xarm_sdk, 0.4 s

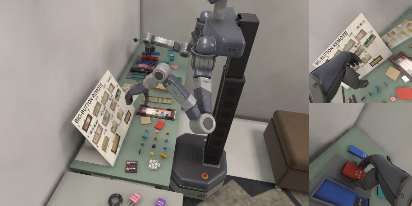R 511 -486 36, 1 -1 -100, -2 -100 1, 37, tips 14 20 124, 23 72 125, 6 72 125, -10 43 56, -22 42 51. L 389 328 204, 1 0 -100, -99 10 -1, 60, tips 15 -9 124, 21 -84 126, 4 -84 125, -12 -85 122, -28 -87 109. Base. Camera 164 1177 915, 13 -76 -63, -98 -19 3
right.set_servo_cartesian([510.6, -485.5, 36.1, 179.6, -0.4, -1.0])
right.set_gripper_position(323)
right.move_thumb(14.3, 20.3, 124.4)
right.move_index(23.4, 71.7, 125.4)
right.move_middle(6.1, 72.0, 125.3)
right.move_ring(-10.0, 43.2, 55.8)
right.move_little(-21.8, 41.6, 50.8)
left.set_servo_cartesian([389.3, 327.8, 203.6, -179.6, 0.3, -96.0])
left.set_gripper_position(532)
left.move_thumb(15.2, -9.1, 124.4)
left.move_index(20.9, -84.2, 125.6)
left.move_middle(4.1, -84.2, 125.4)
left.move_ring(-12.4, -85.1, 121.6)
left.move_little(-28.0, -86.6, 109.4)
base.move(0.0, 0.0, 0.0)

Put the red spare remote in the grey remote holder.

right.set_servo_cartesian([510.5, -485.7, 26.2, 179.6, -0.4, -0.9])
right.set_gripper_position(191)
right.move_thumb(16.2, 37.4, 121.4)
right.move_index(22.5, 62.7, 123.5)
right.move_middle(5.9, 64.4, 123.0)
right.move_ring(-10.2, 43.5, 55.6)
right.move_little(-21.4, 41.6, 50.7)
left.set_servo_cartesian([389.0, 328.0, 203.7, -179.6, 0.2, -96.0])
left.set_gripper_position(534)
left.move_thumb(15.3, -8.9, 124.4)
left.move_middle(4.1, -84.1, 125.3)
left.move_ring(-12.4, -85.3, 121.6)
base.move(-0.1, 0.0, 0.0)
